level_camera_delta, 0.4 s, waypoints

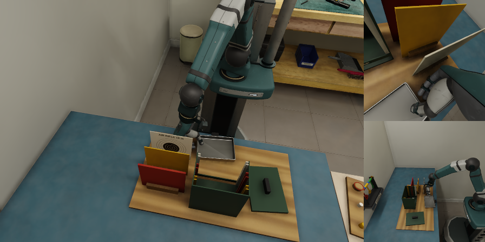R 65 732 498, 54 84 -1, -83 53 -18, 18, tips 17 14 124, 20 46 120, 4 47 119. Base. Camera 757, 2 76 65, 100 -3 0

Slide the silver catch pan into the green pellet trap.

R505449503495484506520t499507500i503527505m501527507 B500500500
